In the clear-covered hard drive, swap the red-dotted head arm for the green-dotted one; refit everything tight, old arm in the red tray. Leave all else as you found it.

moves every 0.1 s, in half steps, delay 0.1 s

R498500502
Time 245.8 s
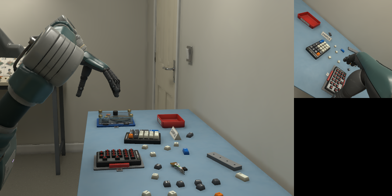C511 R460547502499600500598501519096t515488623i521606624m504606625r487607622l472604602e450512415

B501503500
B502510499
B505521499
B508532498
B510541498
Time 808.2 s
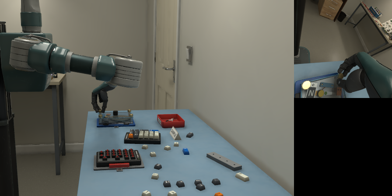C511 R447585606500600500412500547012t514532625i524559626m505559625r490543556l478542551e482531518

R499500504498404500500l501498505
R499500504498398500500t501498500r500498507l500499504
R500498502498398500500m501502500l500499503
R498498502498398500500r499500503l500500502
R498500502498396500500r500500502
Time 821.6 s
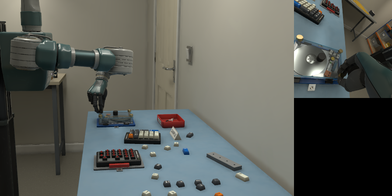C511 R447586607500600500473500404006t514536624i524556625m506559625r490543556l478542551e474526556

hold
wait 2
Rt505513496i498493497m499492497
Rt502505499i499497499m500497499
Rt500499500i500501500m500501500
Rt500499500i500501500
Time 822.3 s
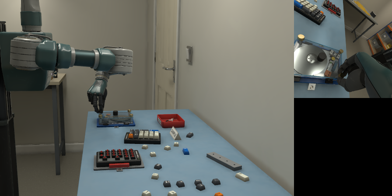C511 R447586607500600500476500403007t515536624i523557625m506559626r490543556l478542551e473526557

Rt500498500i500502500m500502500
Rt500498500i500502500m500502500
Rt500495500i500506500m500505500r500500501l500500501
Rt500494500i500508500m500507500r500500503l500498504
Ri500508500m500504500r500499503l500499503
Ri500503500r500498507l500499504
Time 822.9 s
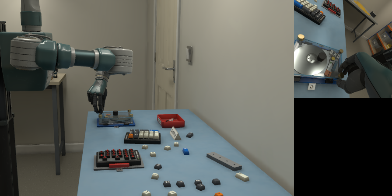C511 R447586607500600500476500403019t515530624i524564626m506565626r490542557l478542552e473526557

Rr500499504
R498496500i500498500l501498504
R498492500r500500502l501498503
R498476500l501499503
R498458500r500500502
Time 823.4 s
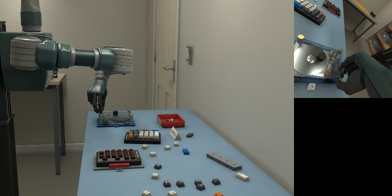C511 R446585607500600500476500403023t515528624i524566626m506566626r490541563l478539557e473525557

R498432500500500498500r500500502
R498410500l500500501
R496400499e498404498
R496400499e493392496
R496414499e489412496
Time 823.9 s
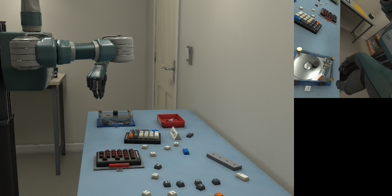C511 R447566607501600500476500403023t515528624i524565626m506566626r490541565l479539559e474511556

R498434500e489436496
R498462500e493464496
Re498490498
hold
hold
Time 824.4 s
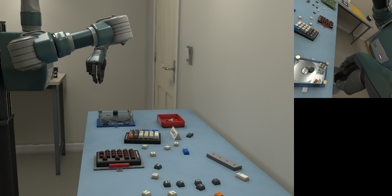C511 R446551607501600500476500403023t515528624i524565626m506566626r490541565l478539560e472496556

hold
hold
hold
hold
hold
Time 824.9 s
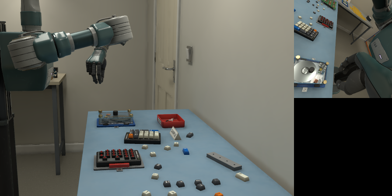C511 R446551607501600500476500403023t515528624i524565626m506566626r490541565l478539560e472496556

hold
hold
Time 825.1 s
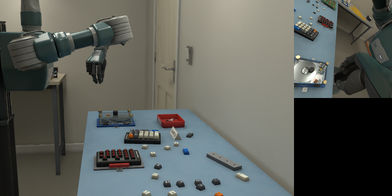C511 R446551607501600500476500403023t515528624i524565626m506566626r490541565l478539560e472496556

hold
R498500500
done
